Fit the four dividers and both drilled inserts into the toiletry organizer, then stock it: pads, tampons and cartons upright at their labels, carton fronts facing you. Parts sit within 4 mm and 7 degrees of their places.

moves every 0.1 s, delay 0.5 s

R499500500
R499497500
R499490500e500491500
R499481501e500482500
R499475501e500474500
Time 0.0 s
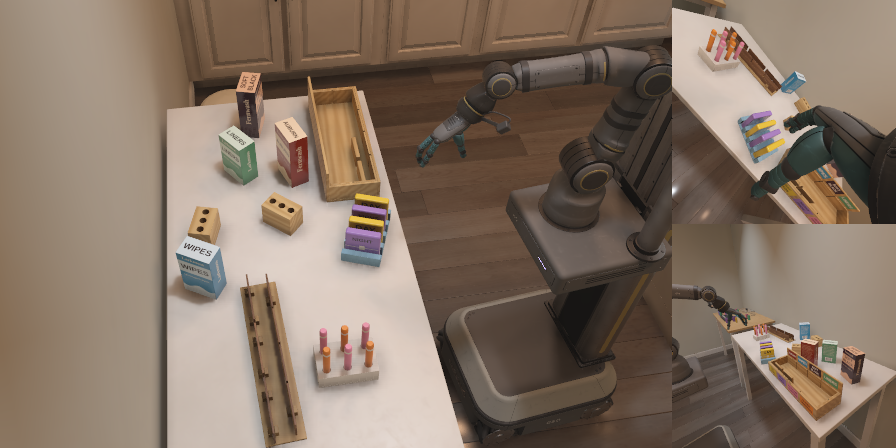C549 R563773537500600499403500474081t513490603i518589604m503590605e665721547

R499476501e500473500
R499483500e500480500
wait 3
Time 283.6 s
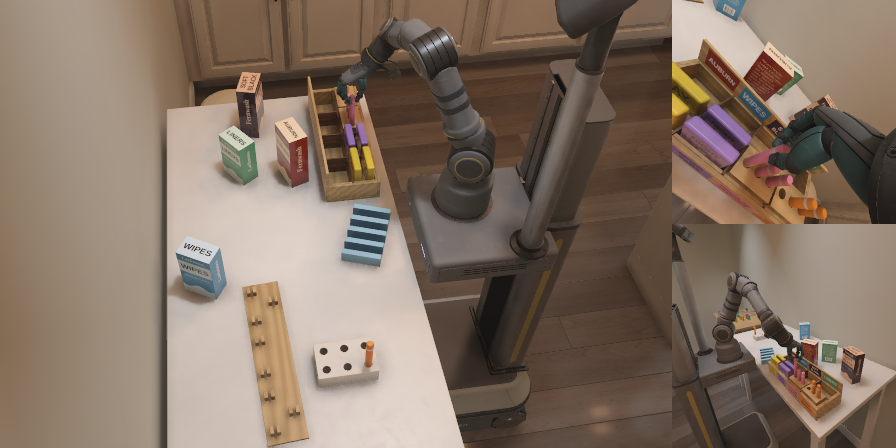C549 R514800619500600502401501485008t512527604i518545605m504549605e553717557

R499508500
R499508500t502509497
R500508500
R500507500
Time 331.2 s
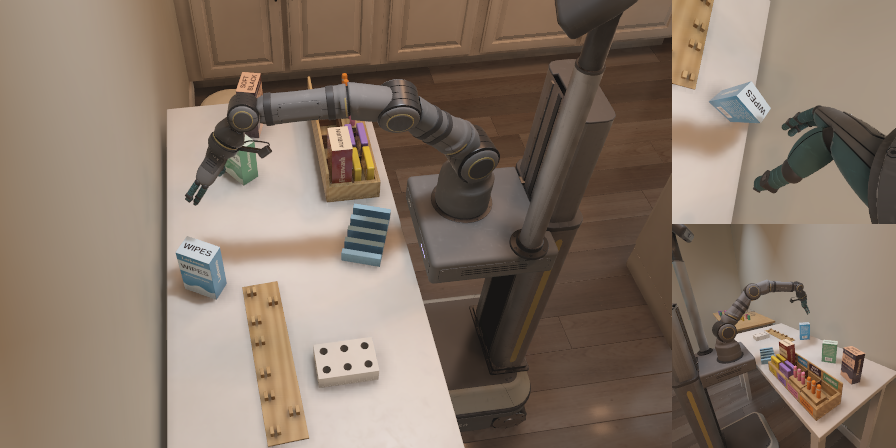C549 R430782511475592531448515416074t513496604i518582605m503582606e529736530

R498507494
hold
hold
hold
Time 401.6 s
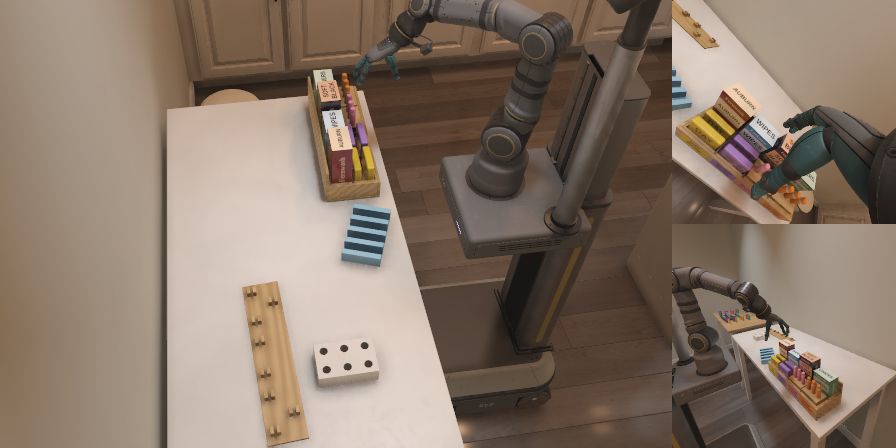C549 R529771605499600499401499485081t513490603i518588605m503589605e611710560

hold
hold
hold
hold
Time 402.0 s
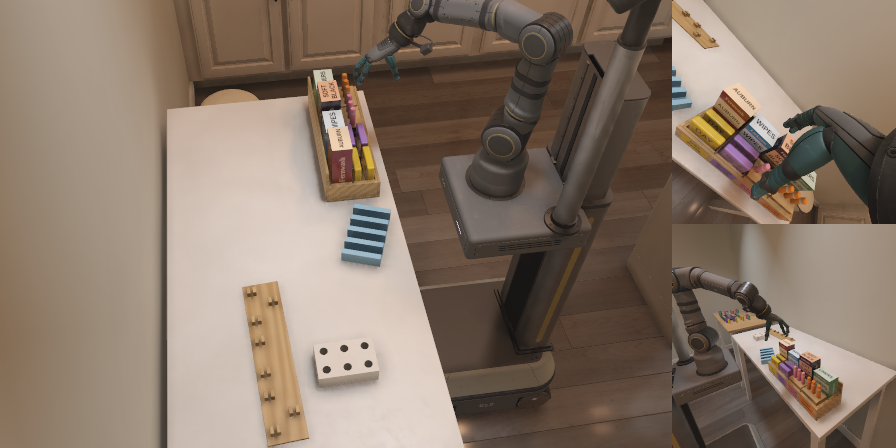C549 R529771605499600499401499485081t513490603i518588605m503589605e611710560

done
